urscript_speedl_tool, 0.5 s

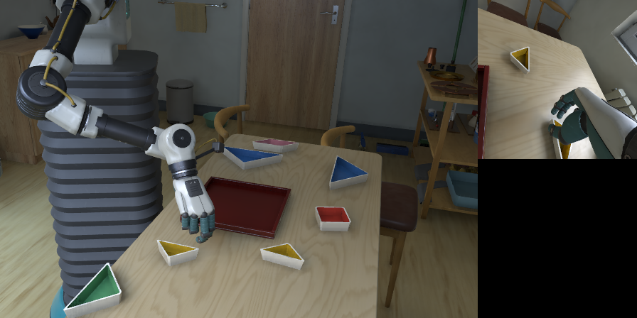R -73 599 910, -6 99 9, 52 11 -85, 18, tips 15 30 125, 24 63 125, 6 63 126, -10 40 66, -21 39 59. Base. Camera 1413, 1 41 91, 100 -3 0

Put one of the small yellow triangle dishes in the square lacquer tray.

speedl(in_tool([-0.008, 0.002, 0.001, 0.00, 0.01, 0.00]), a=5)
rq_move(208)
set_thumb([0.000, 0.000, 0.000])
set_index([0.000, 0.000, 0.000])
set_middle([0.000, 0.000, 0.000])
set_ring([0.000, 0.000, 0.000])
set_little([0.000, 0.000, 0.000])
set_base([-0.034, -0.037, -0.119])
